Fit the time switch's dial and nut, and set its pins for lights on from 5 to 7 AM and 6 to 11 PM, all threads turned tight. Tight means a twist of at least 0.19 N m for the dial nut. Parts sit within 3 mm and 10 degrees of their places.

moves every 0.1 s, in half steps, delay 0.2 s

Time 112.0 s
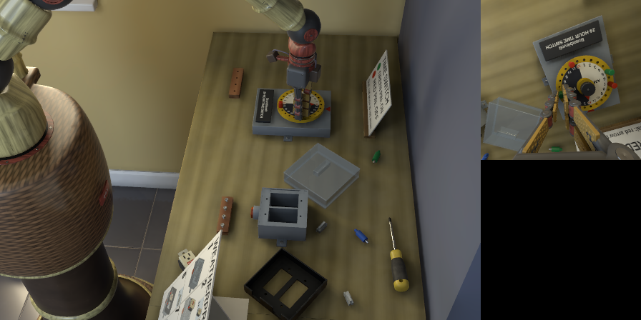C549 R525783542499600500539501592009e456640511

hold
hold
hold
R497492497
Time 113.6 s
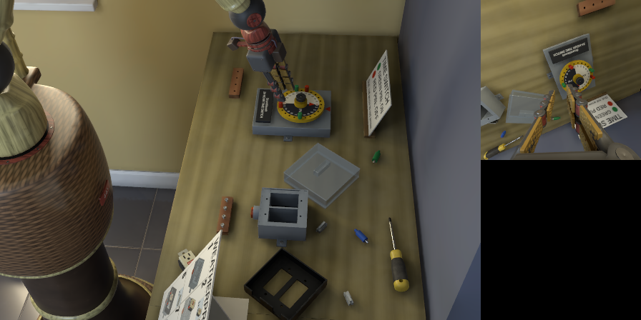C549 R511757536531594513536476590026e432607501

R484490494
R495494498
hold
hold
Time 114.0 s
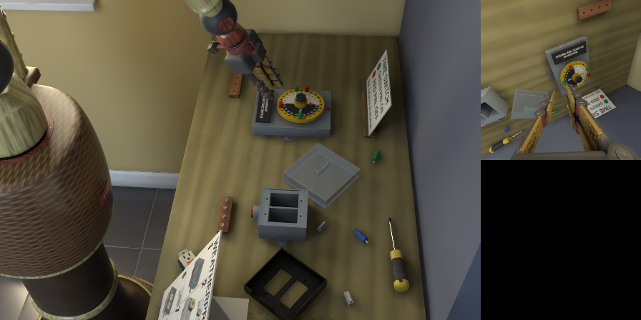C549 R505753534539590517533469589026e425602498

hold
hold
hold
hold
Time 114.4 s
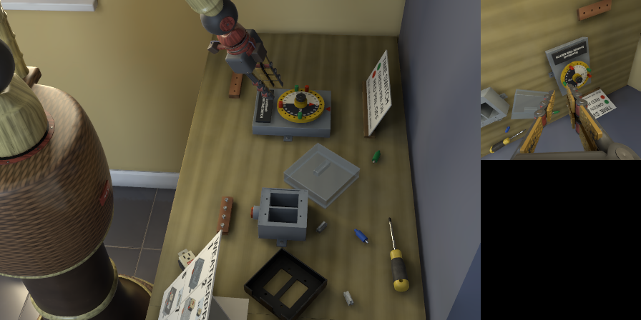C549 R505753534539591516533470589026e425602498

hold
hold
hold
hold
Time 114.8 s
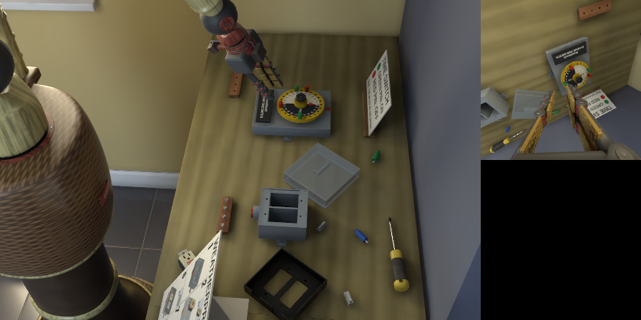C549 R505753534539591516533470589026e425602498

hold
hold
hold
hold
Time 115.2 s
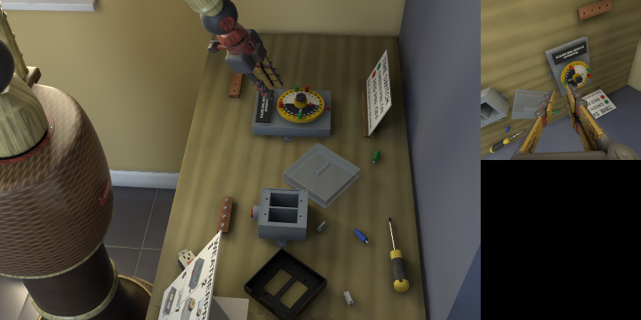C549 R505753534539591516533470589026e425602498

done
